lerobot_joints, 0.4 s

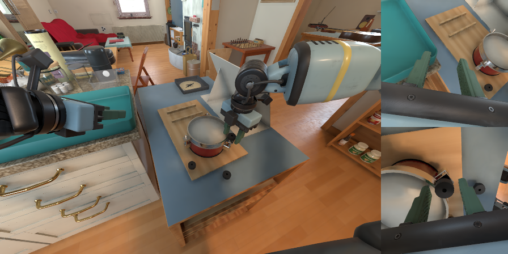R joints 148 39 -117 105 -73 76 125, 507 -198 117, 0 1 -100, -91 -41 0, 44. L joints 151 59 -103 135 -119 55 65, 517 158 249, 73 -36 -58, -44 -90 0, 43. Torso joints 331. Base. Head -8 44. Camera 220 -11 456, 72 -9 -69, -13 -99 0
{"right_j1.pos": 148.3, "right_j2.pos": 39.4, "right_j3.pos": -117.0, "right_j4.pos": 105.5, "right_j5.pos": -72.7, "right_j6.pos": 75.5, "right_j7.pos": 124.8, "right_grip.pos": 40, "left_j1.pos": 150.9, "left_j2.pos": 58.6, "left_j3.pos": -103.5, "left_j4.pos": 135.0, "left_j5.pos": -119.1, "left_j6.pos": 55.3, "left_j7.pos": 64.7, "left_grip.pos": 39, "t1.pos": 331.2, "forward.pos": 0.0, "left.pos": 0.0, "turn_left.pos": 0.0, "pan.pos": -7.5, "tilt.pos": 43.8}

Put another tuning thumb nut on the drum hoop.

{"right_j1.pos": 149.9, "right_j2.pos": 39.7, "right_j3.pos": -115.6, "right_j4.pos": 105.8, "right_j5.pos": -71.1, "right_j6.pos": 77.8, "right_j7.pos": 123.0, "right_grip.pos": 40, "left_j1.pos": 150.9, "left_j2.pos": 58.7, "left_j3.pos": -103.5, "left_j4.pos": 135.0, "left_j5.pos": -119.1, "left_j6.pos": 55.4, "left_j7.pos": 64.7, "left_grip.pos": 39, "t1.pos": 331.2, "forward.pos": 0.0, "left.pos": 0.1, "turn_left.pos": 0.0, "pan.pos": -7.6, "tilt.pos": 43.8}
